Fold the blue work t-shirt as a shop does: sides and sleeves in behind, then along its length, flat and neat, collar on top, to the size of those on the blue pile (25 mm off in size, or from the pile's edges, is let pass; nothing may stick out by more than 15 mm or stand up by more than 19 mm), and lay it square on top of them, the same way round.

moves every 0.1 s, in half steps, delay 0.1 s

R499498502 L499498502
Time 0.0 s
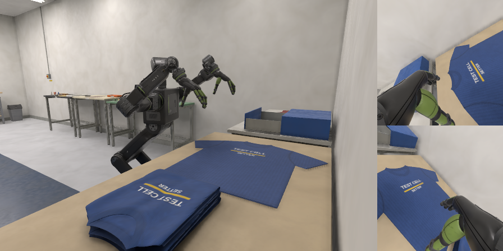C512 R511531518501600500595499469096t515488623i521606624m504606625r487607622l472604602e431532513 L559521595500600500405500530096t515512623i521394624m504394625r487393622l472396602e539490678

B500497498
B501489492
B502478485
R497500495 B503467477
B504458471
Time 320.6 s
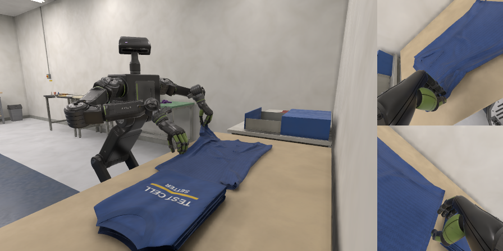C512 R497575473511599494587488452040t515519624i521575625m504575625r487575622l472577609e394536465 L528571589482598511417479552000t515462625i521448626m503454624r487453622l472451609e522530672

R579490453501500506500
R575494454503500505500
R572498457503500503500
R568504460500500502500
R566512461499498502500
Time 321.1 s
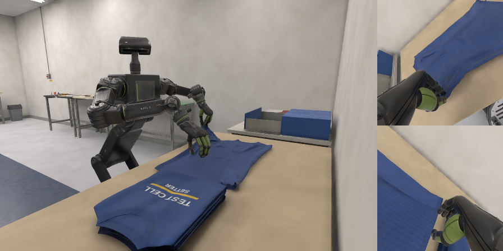C512 R518574461504600498588495452040t515519624i521575625m504575625r487575622l472577609e416536467 L528571589482598511417479552000t515462625i521448626m503454624r487453622l472451609e522530672

R566518461500498502500
R566524459500498502500
R563526462500498502500
R553524466
R541520473498500500500
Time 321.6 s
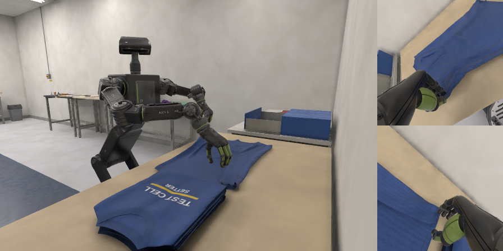C512 R538580449501600500589500454040t515519624i521575625m504575625r487575622l472577609e440535477 L528571589482598511417479552000t515462625i521448626m503454624r487453622l472451609e522530672

R528516479498500500500
R515512486
R505504495
R500500500500500500500
R496498501
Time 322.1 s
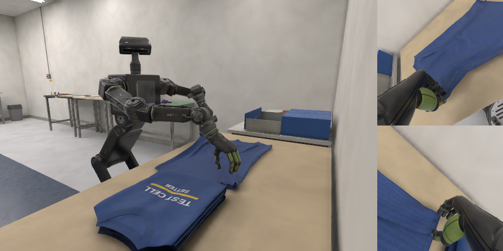C512 R542583446500600500589500455040t515519624i521575625m504575625r487575622l472577609e449533483 L528571589482598511417479552000t515462625i521448626m503454624r487453622l472451609e522530673

hold
R496500499
R496504501500500498500
R497510505500498498500
R495516505498498499500
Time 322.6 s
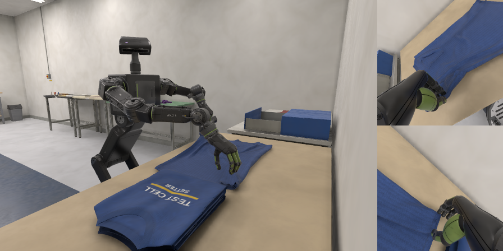C512 R542584446500600500589500455040t515519624i521575625m504575625r487575622l472577609e448533483 L528571589482598511417479552000t515462625i521448626m503454624r487453622l472451609e522530673

R495520505497496497500
R497524505499496494500
R497528505499496496500
R497528503499496496500
R497524503499496496500
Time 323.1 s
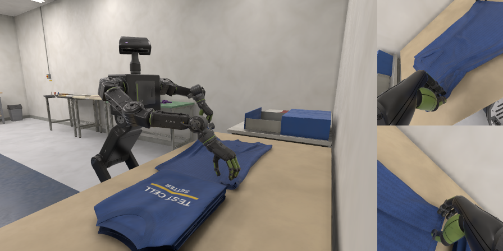C512 R542592447504600498591496459040t515519624i521575625m504575625r487575622l472577609e446538483 L528571589482598511417479552000t515462625i521448626m503454624r487453622l472451609e522530673

R496522501
R496516501
R497512503
R498506500
R498502500
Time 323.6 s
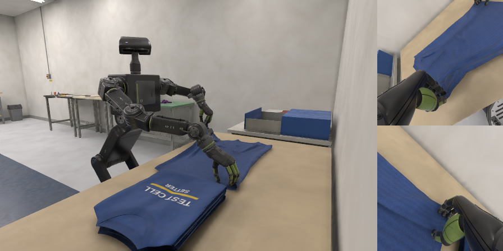C512 R542597448505600498591495459040t515519624i521575625m504575625r487575622l472577609e447540485 L528571589482598511417479552000t515462625i521448626m503454624r487453622l472451609e522530672

R496498501
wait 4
R496498501
hold
hold
R496498501
Rt500505500i500496500m500495500r500495500l500494500
hold
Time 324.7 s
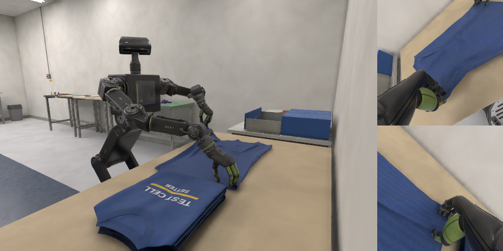C512 R542597448505600498591495459040t515520624i521575625m504575625r487575622l472577609e446540484 L528571589482598511417479552000t515462625i521448626m503454624r487453622l472451609e522530672

Rm500495500r500495500l500494500
Rt500504500i500497500m500495500r500495500l500495500
Ri500497500m500495500r500495500l500495500
Rt500504500i500497500m500495500r500495500l500495500
Rt500504500i500497500m500495500r500495500l500495500
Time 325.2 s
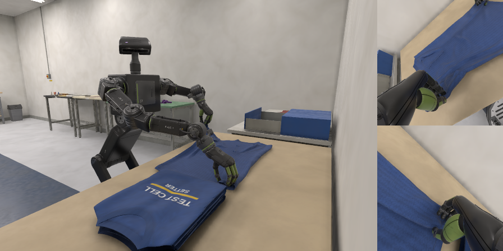C512 R542597448504600498591495459028t515525624i521569625m504567625r487567622l472568609e446540484 L528571589482598511417479552000t515462625i521448626m503454624r487453622l472451609e522530672

Rt500504500i500497500m500495500r500495500l500495500
Rt500504500i500497500m500495500r500495500l500495500
Rt500504500i500496500m500495500r500495500l501496500
Rt500505500m500495500r500495500l501496500
Rt500505500i500496501m500494500r500495500l500496500
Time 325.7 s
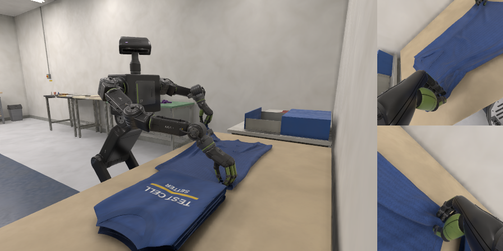C512 R542597448505600498591495459016t515531625i521564625m504559626r487558622l472559609e446540484 L528571589482598511417479552000t515462625i521448626m503454624r487453622l472451609e522530672

Rt500505500i500496501m500494500r500495500l500496500
Rt500505500i500495500m500494500r500495500l500496500
Rt499506499i500493499m500494499r500495500l500496500
Rt499506499i500493499m500493499r500495500l500496500
Rt500507499i500494500m500493499r500496500l500495500
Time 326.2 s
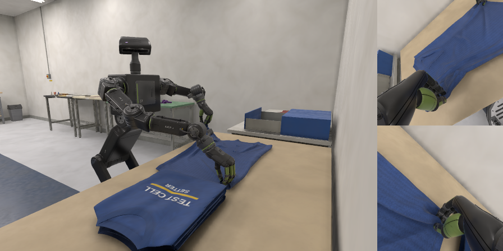C512 R542597448505600498591495459004t515536625i521557626m504553626r487550622l472553609e446540484 L528571589482598511417479552000t515462625i521448626m503454624r487453622l472451609e522530672

Rt500503499i500494500m500498499
Rt500503499i500493499
Ri500492498
Rt501513496m501495498
Rt502525491i499489495m501492497
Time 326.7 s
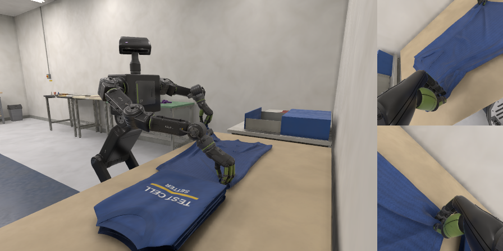C512 R542597448505600498591495459003t515534625i521552626m504551626r487547622l472549609e446540484 L528571589482598511417479552000t515462625i521448626m503454624r487453622l472451609e522530672

Rt504536484i498483492m501489495
Rt504537483i498482491m501489494
hold
hold
hold
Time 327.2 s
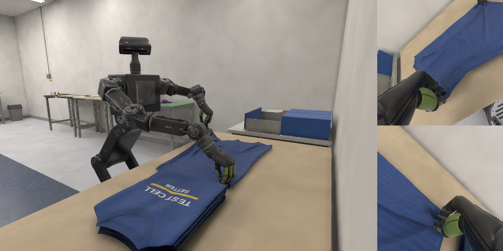C512 R542597448505600498591495459000t515537625i520553626m506551626r487547622l472549609e446540484 L528571589482598511417479552000t515462625i521448626m503454624r487453622l472451609e522530672

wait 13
R496496501
R494492501500500502500
R492488502501502504500e500488494
R491482504501502504500
R489484505503502505500
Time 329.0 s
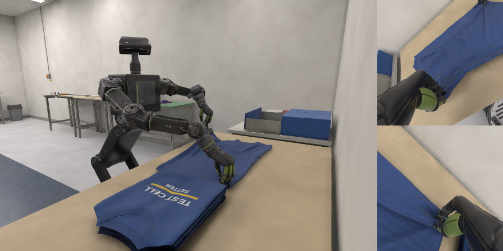C512 R541595448502600498591497459000t516537625i520553626m507552627r487547622l472549609e445539483 L528571589482598511417479552000t515462625i521448626m503454624r487453622l472451609e522531672

R487486505503502505500
R485492508504504507500
R482496509504504507500
R482498509504504507500
R479498507504504507500
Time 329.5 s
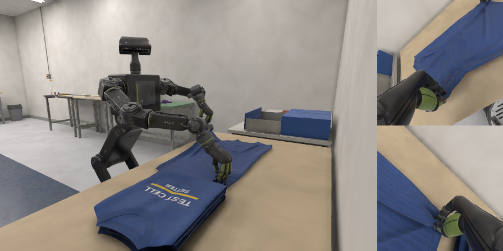C512 R538593450497600501590503456000t516537625i520553626m507552627r487547622l472549609e444538481 L528571589482598511417479552000t515462625i521448626m503454624r487453622l472451609e522530672

R479498507504504507500
R482498509503502505500
R487498507503502503500
R489496505501502504500
hold
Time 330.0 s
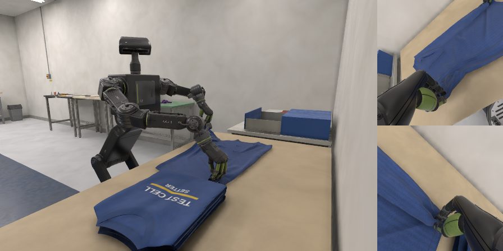C512 R533594452492600505588510454000t515537625i520553626m507552627r487547622l472549609e441538480 L528571589482598511417479552000t515462625i521448626m503454624r487453622l472451609e522530672

hold
hold
R498498500
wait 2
R500494500500500498500
R503490497
R507484494499500496500
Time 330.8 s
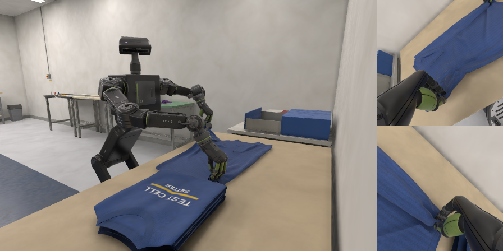C512 R533593451491599504588510453000t515537625i520553626m507552627r487547622l472549609e442538479 L528571589482598511417479552000t515462625i521448626m503454624r487453622l472451609e522530672

R509482494499500496500
R512480491497500495500
R516480490496500493500
R518482489496500491500
R518484489493500489500
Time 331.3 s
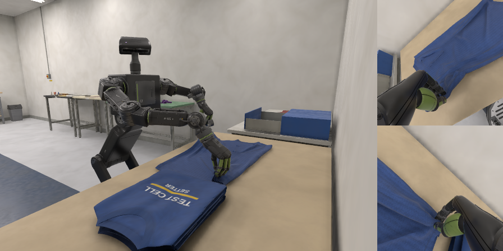C512 R538588449497600502588504453000t515537625i520553626m507552627r487547622l472549609e444536480 L528571589482598511417479552000t515462625i521448626m503454624r487453622l472451609e522530672

R516488488493500489500
R514490488496500491500
R510494491496500493500
R507496496
R502498500500500498500
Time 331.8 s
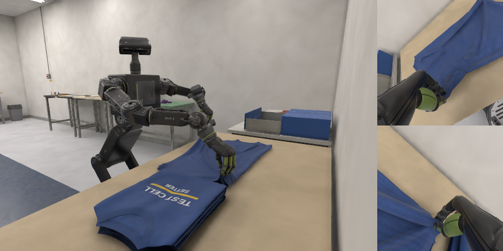C512 R542587446504600497588495453000t516537625i520553626m507552627r487547622l472549609e446536482 L528571589482598511417479552000t515462625i521448626m503454624r487453622l472451609e522530672

R500496500
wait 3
R496498501
hold
R496500501
R496504501
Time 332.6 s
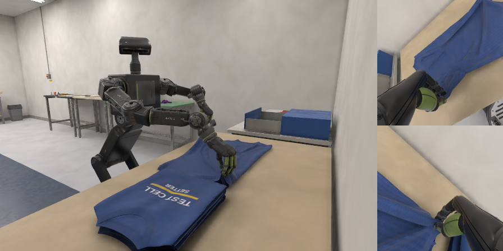C512 R542587446504600498588495453000t515537625i520553626m507552627r487547622l472549609e446536482 L528571589482598511417479552000t515462625i521448626m503454624r487453622l472451609e522530672

R494510500
R492514500500498498500
R490518500500496498500
R490524502500494500500
R490526502
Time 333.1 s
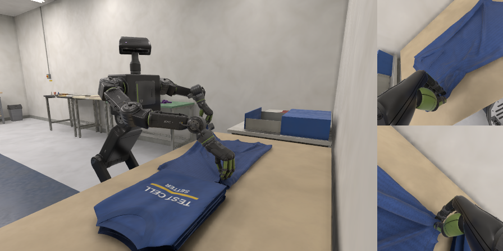C512 R541591446505600498589495455000t516537625i520553626m507552627r487547622l472549609e444538482 L528571589482598511417479552000t515462625i521448626m503454624r487453622l472451609e522530672

R493522504500496500500
R495516503500494500500
R495512503
R496506501500498500500
hold
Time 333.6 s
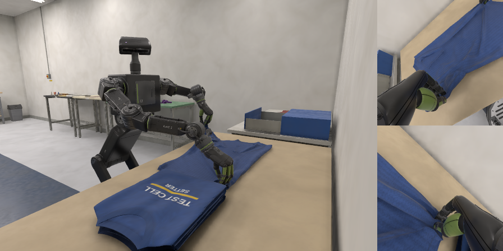C512 R540596446504600498591495459000t516537625i520553626m507552627r487547622l472549609e444540483 L528571589482598511417479552000t515462625i521448626m503454624r487453622l472451609e522530672

hold
R496500501t504534483i499482491
Rt502523490i500491495m498496496r499507501l498507502
Rt500498498i500510500m498512499r499520502l498518502
Rt499480500i499521500m498519499r500529501l500524501
Rt499476501i499517500m499517500r500519499
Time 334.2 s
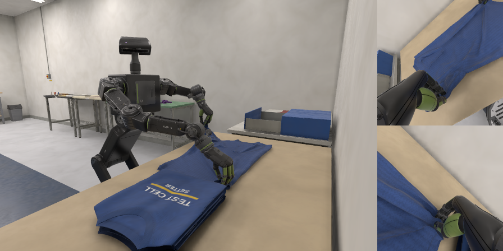C512 R540597446504600498591495459013t516534624i521562626m505562625r486565624l470565611e444541483 L528571589482598511417479552000t515462625i521448626m503454624r487453622l472451609e522531672

Rt499481500i500519499m499517499r501508498l502510499
Rt500488500i500513499m499514499r501504499l501507498
Rt500493499i500510499l501505499
Ri500501500m500501500
Rt500503500i500500501m500501501r500500499l501500500
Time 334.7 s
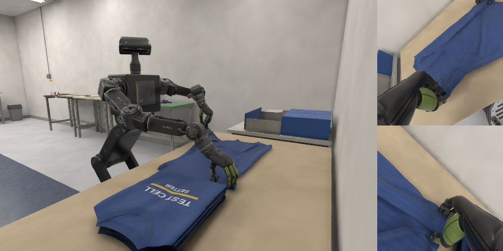C512 R540597446504600498591495459053t515513624i521582625m504581624r488576622l472579609e444541483 L528571589482598511417479552000t515462625i521448626m503454624r487453622l472451609e522531672

Rt501515499i500494500m500498500r500499500l500499500
Rt502527495i500488499m500495499
Rt503533491i500483498m501492499
Rt501521494i500488498m500493499r500498500l500498500
Rt500504500i500496499m500495500r500495500l500495500
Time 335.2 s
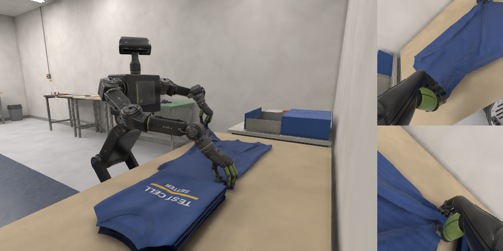C512 R540597446504600498591495459013t517543618i521567624m504574624r488575622l472578609e444541483 L528571589482598511417479552000t515462625i521448626m503454624r487453622l472451609e522530672

Rt499493504m500497500r500493500l500493500
Rt499491505i500502501m500498501r500494500l500494500
Rt499492504i500503502r500496500l500496500
Rt499494502m500500501r500497500l500497500
Rt499496501m500499500r500497500l500497500
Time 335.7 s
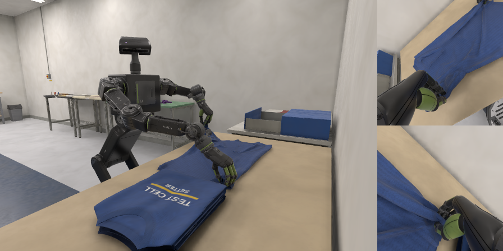C512 R540597446504600498591495459018t516537623i521568625m504570625r488567622l472570609e444541483 L528571589482598511417479552000t515462625i521448626m503454624r487453622l472451609e522530672

Rm500499500
Rt500498501
Rt500498501
hold
Rt500499500l500499500
Rt500499500r500499500
hold
R499490502
R499484502
R499476502
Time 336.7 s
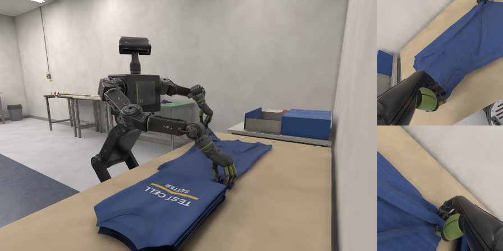C512 R540595446504600498591495459023t515531624i521569625m504569625r488564622l472566609e444540482 L528571589482598511417479552000t515462625i521448626m503454624r487453622l472451609e522530672

R497470503500500502500
R497462505503500503500t500486500i500508500m500507500r500510500l501512500
R498456507503500503500
R498458507501500504500r500510500l500510500
R497468505501500504500r500505500e507476496
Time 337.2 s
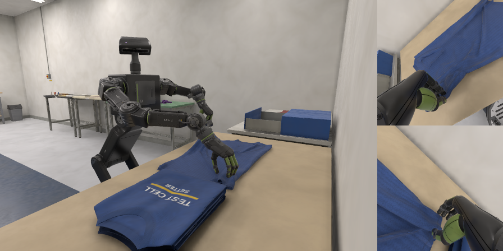C512 R540587448502600499591498459041t515520624i521575625m504575625r488573622l473577610e444537481 L528571589482598511417479552000t515462625i521448626m503454624r487453622l472451609e522530672

R497474505
R497480505500500502500
L498498500
hold
R498498500
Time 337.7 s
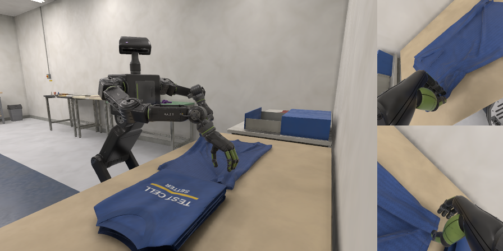C512 R540582448500600500591500459044t515518624i521576625m504576625r488576622l472579610e444533480 L528571589482598511417479552000t515462625i521448626m503454624r487453622l472451609e522530673

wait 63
L497498497 B500501500
L495498495 B500503500
L494498493 B500504500
L494498491 B499506500
L493498489 B499507500
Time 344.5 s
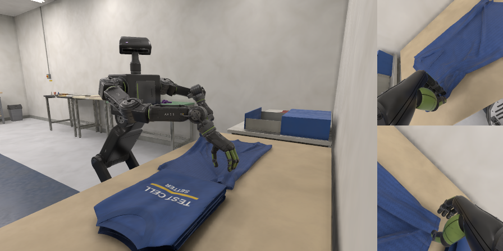C512 R541582449500600500591500459044t515518624i521576625m504576625r488576622l472579610e445533481 L528571589482598511417479552000t515462625i521448626m503454624r487453622l472451609e524531672

L490498486 B499509500
L488498484 B500510500
L487498481 B500511500
L488498478 B499512500
L486498477 B499513500
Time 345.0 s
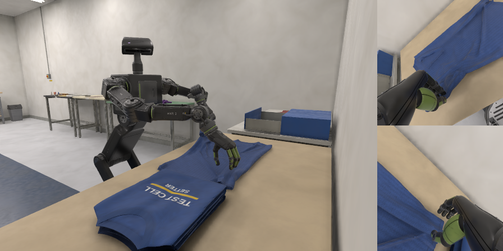C512 R543582454500600500591500459044t515518624i521576625m504576625r488576622l472579610e448533486 L528571588482598511417478552000t515462625i521448626m503454624r487453622l472451609e529533671

L484496477 B499514500
L484496475 B499515500
L485498473 B499516500
L485500473 B499516500
L483498473 B499516500
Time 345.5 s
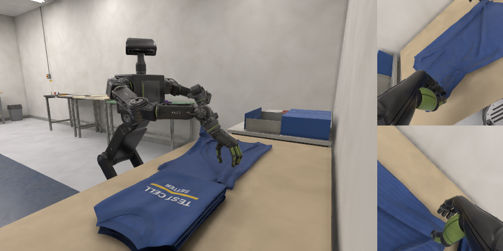C512 R546582460500600500591500459044t515518624i521576625m504576625r488576622l472579610e451533492 L528571588482598511417479552000t515462625i521448626m503454624r487453622l472451609e534536669

L483496471 B499516500
L483498471e509502463 B499516500
L483498473 B499516500
L483498473 B499516500
L483498473 B499516500
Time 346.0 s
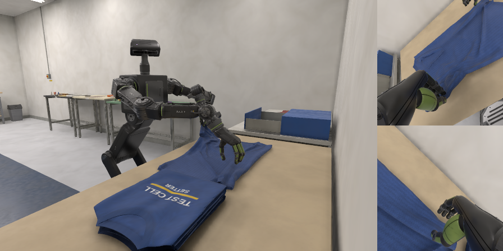C512 R551582469500600500591500459044t515518624i521576625m504576625r488576622l472579610e456533501 L528571588482598512417479552000t515462625i521448626m503454624r487453622l472451609e542537666

L486498477 B499515500
L486498477 B499513500
L486498477 B499512500
L487498481 B499512500
L487498483 B499511500
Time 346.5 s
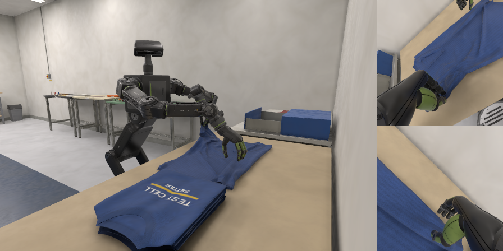C512 R555582476500600500591500459044t515518624i521576625m504576625r488576622l472579610e459533508 L528571588482598512417478552000t515462625i521448626m503454624r487453622l472451609e545539664

L490498486 B499509500
L491498488 B499508500
L491498490 B500507500
L494498491 B500505500
L497498495 B500503500
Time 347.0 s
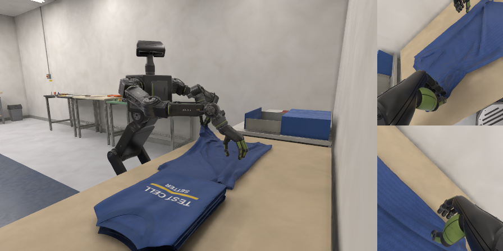C512 R557582480500600500591500459044t515518624i521576625m504576625r488576622l472579610e461533511 L528571589482598512417478552000t515462625i521448626m503454624r487453622l472451609e547539663

hold
L496496499
hold
L498498500
hold
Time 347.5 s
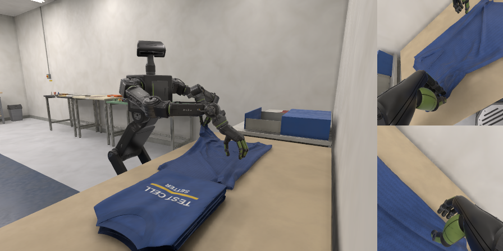C512 R557582480500600500591500459044t515518624i521576625m504576625r488576622l472579610e461533512 L528571588482598512417478552000t515462625i521448626m503454624r487453622l472451609e547539663

hold
hold
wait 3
R501494514t500501500i500499500m500499500r500497500l500496499 L497500503500502500500
R505490528t501509499i500496500 L497502503e505486505
R511486543500498500500t500504500m500496500r500497500 L495504505500504500500e506482509
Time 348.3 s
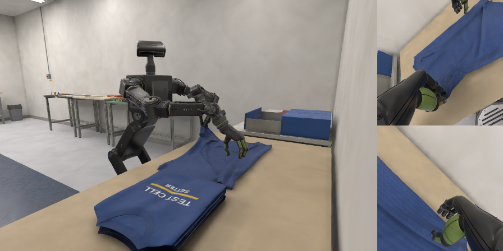C512 R558581483500600500591500459041t515520624i521575625m504576625r488574622l472575609e461534512 L527571588482598512418478553000t515462625i521448626m503454624r487453622l472451609e548538663

R514484554500496500500t500510499i500495499m500498500 L496506507500506500500e505488511
R517482568500496500500t499498501i500499500m500498501 L494508510500508500500e501496512
R519482576500496500500t500506499i500496500m500499500 L492510508500508500500
R520482582500496500500t500496501i500501501 L492510508498508500500
R520488582m500499500 L492512508498508500500
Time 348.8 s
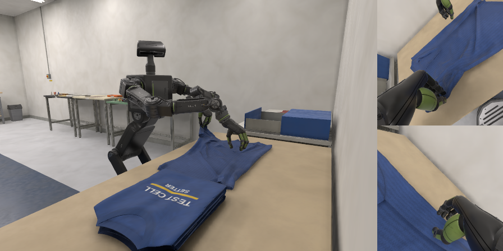C512 R563577501500600499593500462030t515526624i521570625m504572625r488573622l472575609e463534514 L526574590483598513422479558000t515462625i521448626m503454624r487453622l472451609e548537667

R518490582500496500500 L492510508500508498500
R518490580502496500500 L492510508500508498500
R515492579502496500500t500499500 L492512508500510500500
R516494581500496500500 L492512508500510500500
R515498579500496500500e527496526 L492510508500508500500
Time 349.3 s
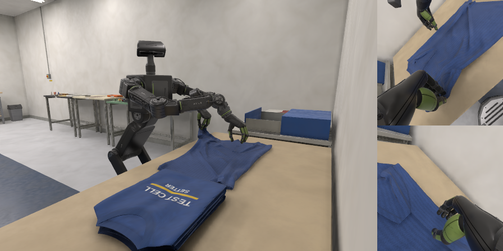C512 R569576523500600500594500465036t515522625i521572626m504572625r488573622l472575609e469535520 L525578592485598514427479565000t515462625i521448626m503454624r487453622l472451609e547539670

R514500581500496500500 L491512506500508500500
R514502579500496500500 L491512506500510500500
R512508580500496500500 L489512507500510500500
R511512578500496500500 L492512508500508500500
R509514578502496500500 L491512506500508500500
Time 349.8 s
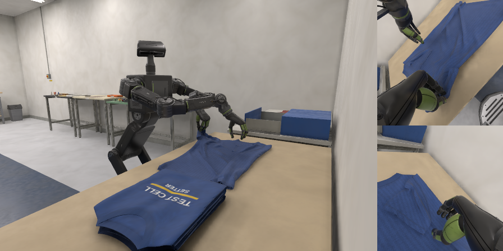C512 R573578545500600500595500469036t515521625i521572626m504572625r488573622l472575609e476536528 L523582594486598515432479571000t515462625i521448626m503454624r487453622l472451609e547541673

R509518578500496500500 L489510507500510500500
R509520578500496500500 L489510507500510500500
R507518568e520504538 L491510504500508500500
R504516557500498500500e517494529 L493508504500506500500
R502512543500498500500e516486521 L492506502500506500500
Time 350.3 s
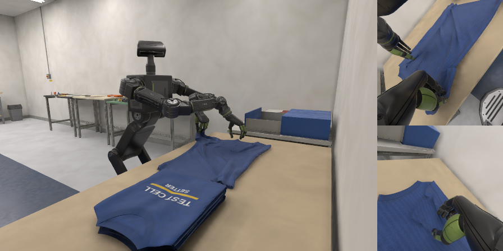C512 R576583563500600500596500471036t515521625i521572626m504572625r488573622l472575609e481538537 L521585596487598516438479576000t515462625i521448626m503454624r487453622l472451609e546542675

R501508529e512484514 L494504501
R500502515e506490507 L496500501500502500500
R497500503e500498502
hold
hold
hold
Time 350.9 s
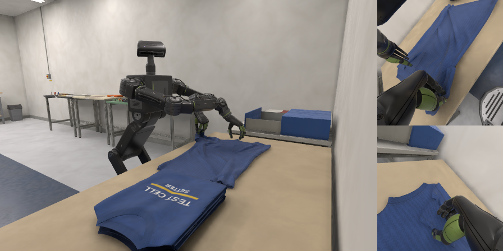C512 R577585569500600500596500472036t515521625i521572626m504572625r488573622l472575609e483536540 L521586596487598516440479577000t515462625i521448626m503454624r487453622l472451609e546542676

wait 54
R497502503
R495506505e502494501
R494512508e502494501
R494516510500500502500e504496507
R492522510500502502500
